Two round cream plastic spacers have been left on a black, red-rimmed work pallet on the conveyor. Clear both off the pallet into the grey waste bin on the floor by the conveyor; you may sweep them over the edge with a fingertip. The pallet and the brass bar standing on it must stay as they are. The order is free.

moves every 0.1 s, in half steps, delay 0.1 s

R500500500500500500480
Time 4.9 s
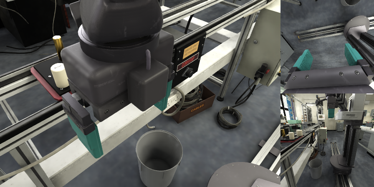C544 R497553292500600500573500568094e520504301

R492500511503500503500
R481500529509500508500
R465498553516500515500
R453494574524500521500
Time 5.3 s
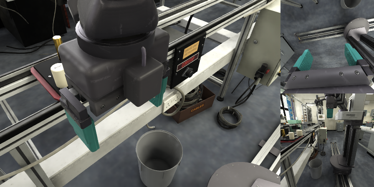C544 R495553295497600503573500568089e520504302

R443492587527500524500
R438488596529500525500
R436484600527500527500
R435482601526500525500
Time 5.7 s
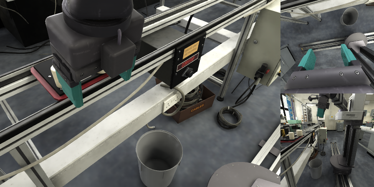C544 R484551311482597519573500568074e517504308

R436480600523500522500
R435482598521500518500
R436484600519500515500
R438486596513500513500
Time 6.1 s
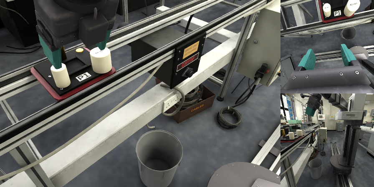C544 R472548330470590532573500568074e512504317

R446490584509500508500
R457494567
R472496546503500503500
hold
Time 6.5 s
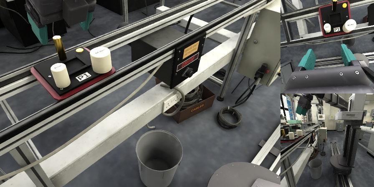C544 R463547344466587536573500568074e505504328

R496498507
hold
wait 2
R501506499e500506500
R500518500e500518500
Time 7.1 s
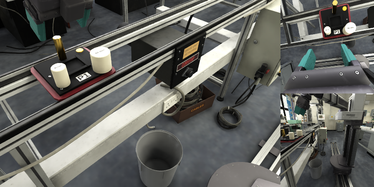C544 R461546346466587536573500568074e503504330

R500532500e500532500
R500544500e497542500
R500556500e497548500
R500566500e494552503
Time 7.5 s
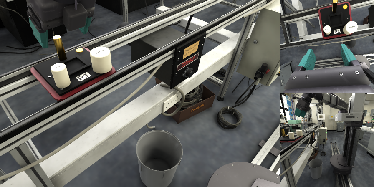C544 R462551346466587536573500568074e503509330

R500566500e494552503
R500562500e497552500
R500562500e499552501
R500562500e499552499
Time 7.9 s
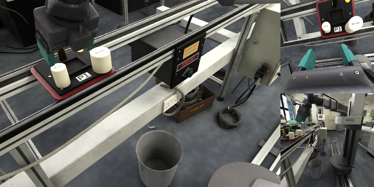C544 R462562346467587535573500568074e503519330

R500560500e499552499
R500562500e499552499
R500560500e499552499
R500562500e497552500
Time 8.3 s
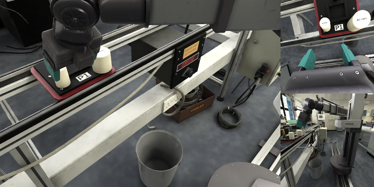C544 R462572346466587535573500568074e503529330

R500560500e499552499
R500562500e497552500
R500562500e497552500
R500562500e497552500
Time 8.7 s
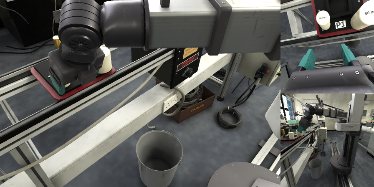C544 R462582346466587535573500568074e503539330

R500556500e500552497
R500546500e504550496
R500532500e503534497
hold
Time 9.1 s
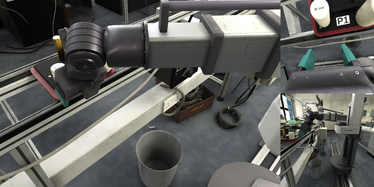C544 R462591346466587536573500568074e503549330

R500502500
hold
hold
R497500503
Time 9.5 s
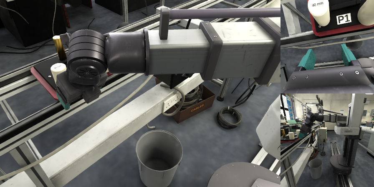C544 R462593346466587536573500568074e503551330

R486500517
R469500537
R451500556
R441500569
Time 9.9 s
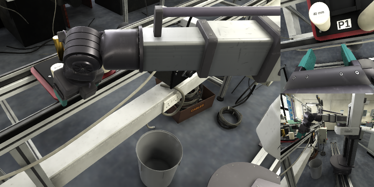C544 R458593350466587536573500568074e501551332

R440500570
R444500566500500500482
R453500551
R462500539
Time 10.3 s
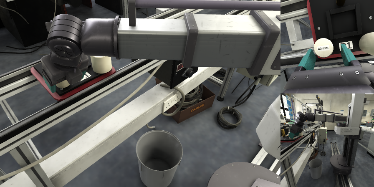C544 R447593363466587536573500569074e490551343

R479500524
hold
hold
R500500497501500501460
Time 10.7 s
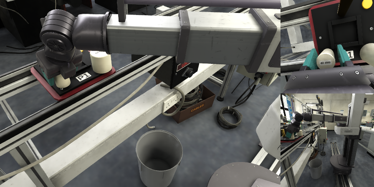C544 R443593367466587536573500569056e485551347

R499500499501500501460
R500500500500500500460
R500500500500500500460
R500498500
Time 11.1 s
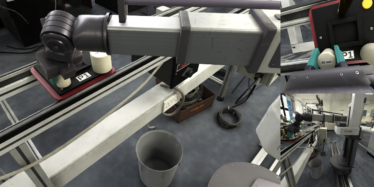C544 R443593367465587536573500569040e485551347

R499492501506500506500
R497484503513500513500
R497474503519500518500
R497470506523500520500
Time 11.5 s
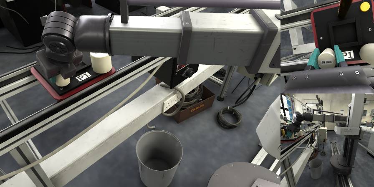C544 R443591367461583540573500568039e486551346

R499468504523500520500
R499472501519500518500
R497482500513500513500
R499490501
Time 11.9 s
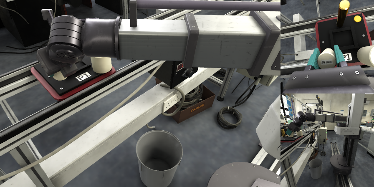C544 R443586367452572550573500568039e491551342

hold
hold
hold
R521500484
R548500471
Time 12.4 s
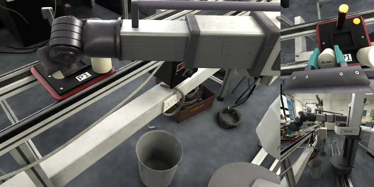C544 R443585368451570552573500569039e491551342

R586500466
R609502477499500499500
R623508494494500494500
R625516510490500490500
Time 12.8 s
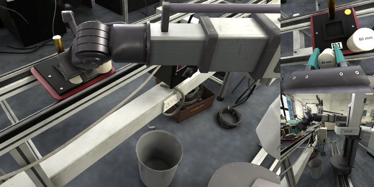C544 R458585362451571551573500569039e505551338

R622528524481500482500
R619536530476502476500
R619540535470502471500
R616538538467500471500
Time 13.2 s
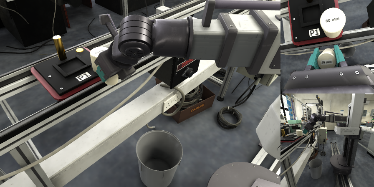C544 R481591367460581543573500568039e524551343

R614536544466500469500
R612532545467500468500
R611526547467500468500
R612522551469500469500
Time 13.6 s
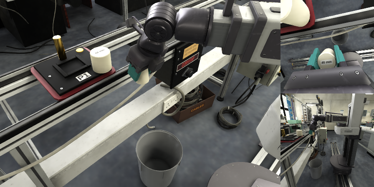C544 R502597375477594524573500569039e537551355

R614516555469502469500
R610510557471502472500
R594504550476500476500
R573502540483500483500
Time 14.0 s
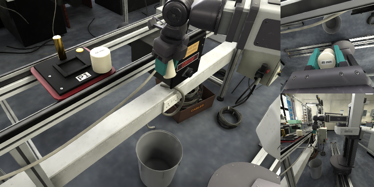C544 R523600385494600505573501568039e547551369

R543500525491500489500
R517500511
hold
hold
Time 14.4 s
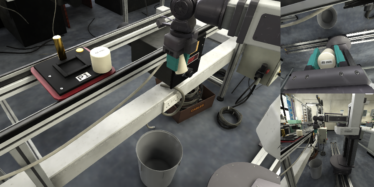C544 R530600389500600500573500568039e552551376

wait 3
R500504500
R500510500e500510500
R500518500e500518500
R500524500e500526500
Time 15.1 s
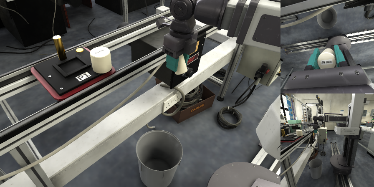C544 R530600389500600500573500568039e552552376

R500532500e500532500
R500540500e500540500
R500548500e500546500
R500554500e500550500
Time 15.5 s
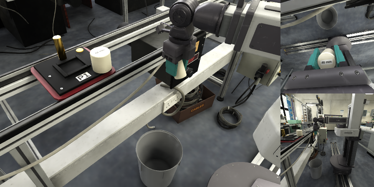C544 R530606389500600500573500568039e552557376

R500560500e500552500
R500564500e500552500
R500564500e500552500
R500564500e500552500
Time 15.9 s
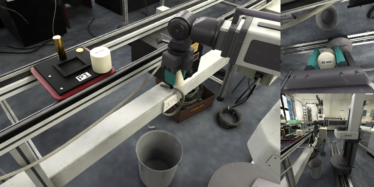C544 R530616389500600500573500568039e552567376

R500564500e500552500
R500562500e500552500
R500566500e500552500
R500564500e500552500
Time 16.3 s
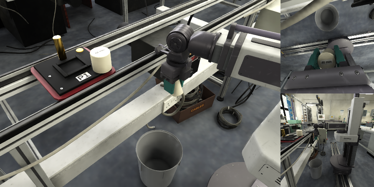C544 R530626389500600500573500568039e552577376

R500564500e500552500
R500564500e500552500
R500566500e500552500
R500566500e500552500
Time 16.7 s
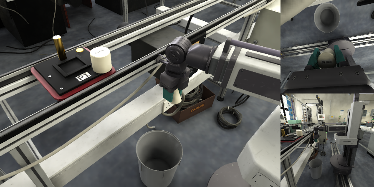C544 R530636389500600500573500568039e552587376

R500562500e500552500
R500564500e500552500
R500564500e500552500
R500566500e500552500
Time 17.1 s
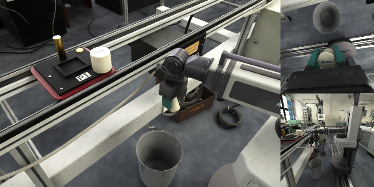C544 R530646389500600500573500568039e552597376

R500566500e500552500
R500566500e500552500
R500564500e500552500
R500564500e500552500
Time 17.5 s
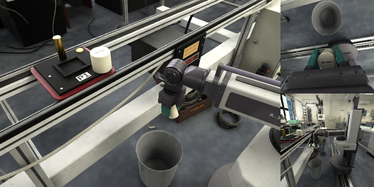C544 R530656389500600500573500568039e552607376

R500564500e500552500
R500566500e500552500
R500566500e500552500
R500564500e500552500
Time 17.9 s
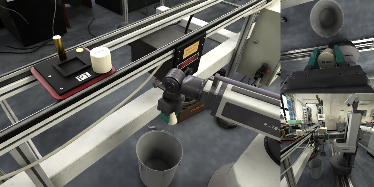C544 R530666389500600500573500568039e552617376

R500564500e500552500
R500564500e500552500
R500564500e500552500
R500564500e500552500
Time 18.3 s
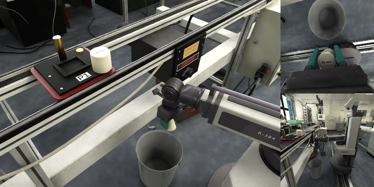C544 R530676389500600500573500568039e552627376

R500564500e500552500
R500564500e500552500
R500562500e500552500
R500560500e500552500
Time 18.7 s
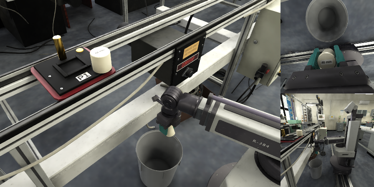C544 R530686389500600500573500568039e552637376

R500556500e500552500
R500550500e500550500
R500540500e500540500
R500528500e500528500
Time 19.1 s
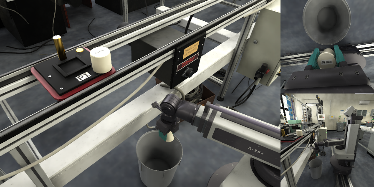C544 R530695389500600500573500568039e552647376

R500518500e500518500
hold
hold
hold
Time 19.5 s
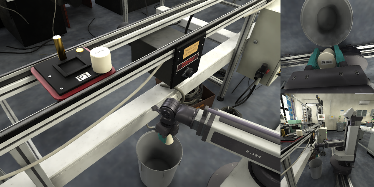C544 R530700389500600500573500568039e552651376

R500500500500500500515
hold
hold
hold
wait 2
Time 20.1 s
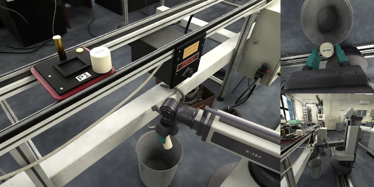C544 R530700389500600500573500568052e552651376

hold
hold
hold
hold
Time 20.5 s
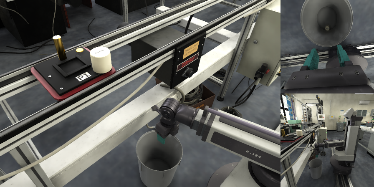C544 R530700389500600500573500568054e552651376

R500498500
R500494500
R500486500e500486500
R500478500e500478500
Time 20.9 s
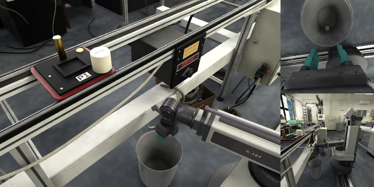C544 R530699389500600500573500568054e552650376

R500468500e500468500
R500462500e500462500
R500454500e500456500
R500448500e500452500
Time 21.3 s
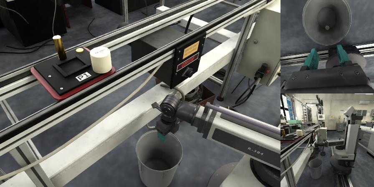C544 R530694389500600500573500568054e552645376

R500442500e500448500
R500436500e500448500
R500434500e500448500
R500434500e500448500
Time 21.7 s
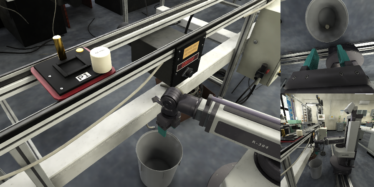C544 R530685389500600500573500568054e552636376

R500436500e500448500
R500434500e500448500
R500436500e500448500
R500436500e500448500
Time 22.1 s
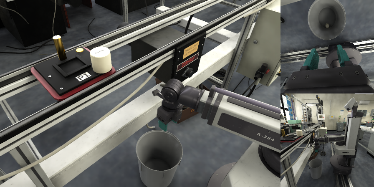C544 R530674389500600500573500568054e552626376

R500436500e500448500
R500436500e500448500
R500436500e500448500
R500436500e500448500
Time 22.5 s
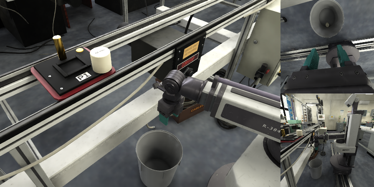C544 R530665389500600500573500568054e552616376

R500434500e500448500
R500434500e500448500
R500434500e500448500
R500436500e500448500
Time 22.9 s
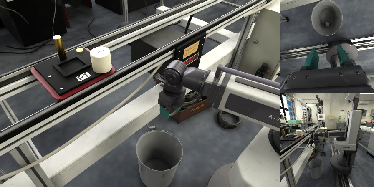C544 R530654389500600500573500568054e552606376

R500436500e500448500
R500434500e500448500
R500434500e500448500
R500434500e500448500
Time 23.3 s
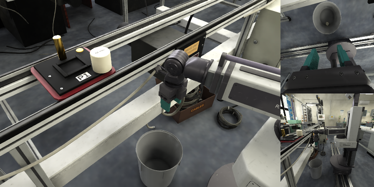C544 R530644389500600500573500568054e552596376

R500434500e500448500
R500434500e500448500
R500436500e500448500
R500434500e500448500
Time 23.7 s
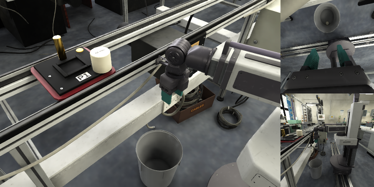C544 R530635389500600500573500568054e552586376

R500436500e500448500
R500436500e500448500
R500436500e500448500
R500436500e500448500
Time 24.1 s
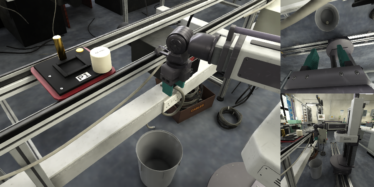C544 R530624389500600500573500568054e552576376

R500436500e500448500
R500434500e499448501
R500436500e500448500
R500436500e500448500
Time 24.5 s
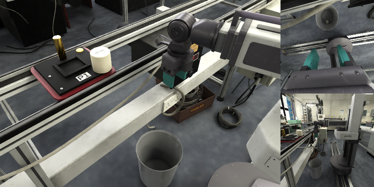C544 R530614389500600500573500568054e552566376

R500440500e500448500
R500448500e500448500
R500456500e500458500
R500468500e500468500
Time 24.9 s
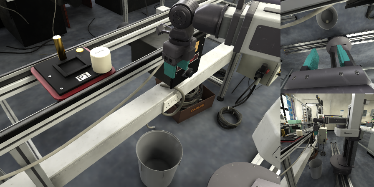C544 R530604389500600500573500568054e552556376

R500480500e500480500
R500490500
hold
hold
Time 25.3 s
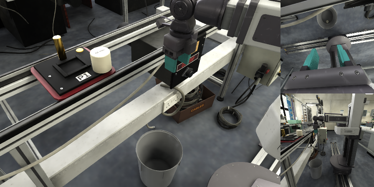C544 R530600389500600500573500568054e552551376

R481500485501500501540
R459500468504500504500
R433498451511500511500
R420496444519500518500
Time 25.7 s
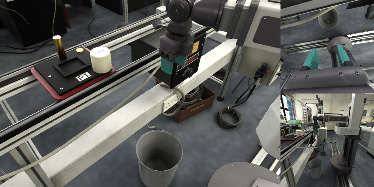C544 R526600385499600502573500568055e550551374

R416492443526500525500
R416488446529500528500
R419484451530500529500
R416480454529500528500
